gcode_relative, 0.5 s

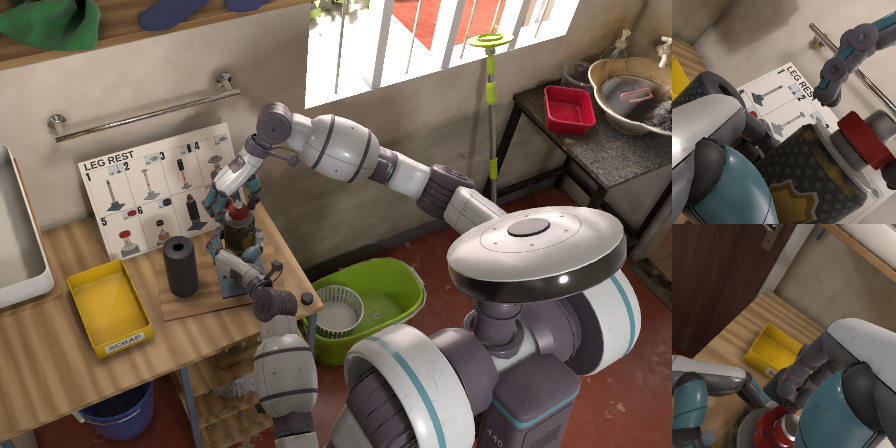R 725 155 1097, 0 1 -100, -1 100 1, 62, tips 22 17 153, 30 100 155, 5 99 154. L 731 148 991, 83 -54 -16, -55 -84 -1, 68, tips 30 -11 153, 31 -99 154, 6 -101 154. Base. Camera -284 595 2348, 52 -39 -76, -52 -85 8

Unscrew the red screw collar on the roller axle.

T1 G91 G1 X25.5 Y23.2 Z0.1 A-0.1 B0.0 C-4.0 S54.6
T1 M100 (thumb) -1.0 3.3 0.4
T2 G91 G1 X-0.3 Y0.1 Z-0.2 A0.0 B0.0 C0.0 S53.9
